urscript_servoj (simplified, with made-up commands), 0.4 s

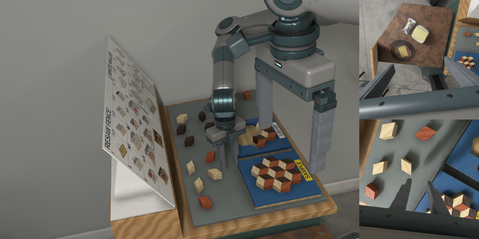R joints 63 51 -89 109 -113 78 -35, 524 -284 81, -1 0 -100, -100 -10 1, 39. L joints 121 31 -102 82 -65 98 -130, 646 198 549, 0 0 -100, 0 -100 0, 128. Torso joints 926. Base. Camera 965 610 955, -26 -79 -56, -91 39 -13
right: servoj([1.1005, 0.8880, -1.5455, 1.9024, -1.9660, 1.3561, -0.6120])
right: rq_move(177)
left: servoj([2.1061, 0.5411, -1.7825, 1.4290, -1.1332, 1.7069, -2.2718])
left: rq_move(0)
set_torso([0.926])
set_base([0.000, 0.000, 0.0000])

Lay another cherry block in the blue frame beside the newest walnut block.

right: servoj([1.1636, 0.6571, -1.5235, 1.5767, -1.9052, 1.3746, -0.6405])
left: servoj([2.1075, 0.5415, -1.7817, 1.4285, -1.1315, 1.7085, -2.2719])
set_torso([0.925])
set_base([0.000, 0.000, 0.0005])
